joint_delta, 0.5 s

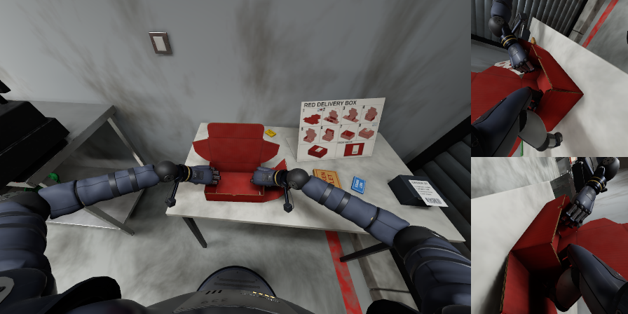R joints 37 40 -64 100 53 -36 -46, 528 -79 28, 52 2 -86, 5 100 5, 0, tips 12 35 108, 20 48 106, 6 46 60, -10 43 56, -22 42 51. L joints 50 55 -80 107 63 -30 -45, 505 156 45, 49 3 -87, -4 100 1, 59, tips 15 -11 124, 21 -86 125, 4 -84 125, -13 -86 122, -27 -86 109. Torso joints 738. Base. Camera 126 5 647, 66 4 -75, 6 -100 0

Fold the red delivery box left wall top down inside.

R500497496489507504492500t506526482i503484488m500499503r500500500l500500500 L501499499495503500497488t500486500i500501500m500500500r500515500l500515500
